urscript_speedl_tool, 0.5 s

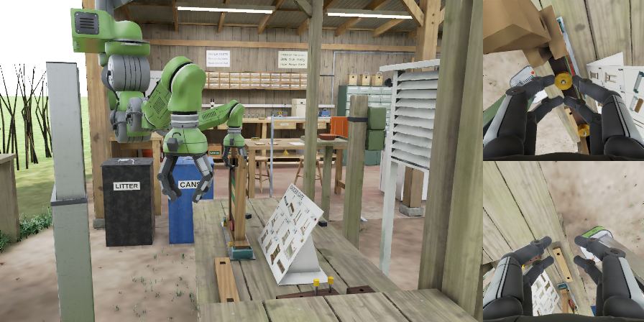R -120 227 837, 1 100 1, -99 1 16, 34, tips 19 -25 147, 18 25 147, -18 24 146, -18 -25 147. L -31 334 1716, 0 100 0, 97 0 -25, 22, tips 19 19 147, 18 -19 146, -18 -7 143, -18 8 143. Base. Camera 1364, 0 18 98, 100 -1 0

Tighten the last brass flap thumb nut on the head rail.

speedl(in_tool([0.000, 0.000, 0.000, 0.00, 0.00, 0.00]), a=5) # right
rq_move(186) # right
set_thumb([0.000, 0.000, 0.000]) # right
set_index([0.000, 0.000, 0.000]) # right
set_middle([0.000, 0.000, 0.000]) # right
set_ring([0.000, 0.000, 0.000]) # right
speedl(in_tool([0.000, -0.010, 0.001, -0.01, -0.01, 0.58]), a=5) # left
rq_move(240) # left
set_thumb([-0.001, 0.008, 0.003]) # left
set_index([0.000, -0.012, 0.004]) # left
set_middle([0.000, -0.013, 0.004]) # left
set_ring([0.000, 0.012, 0.004]) # left
set_base([0.000, 0.000, 0.000])
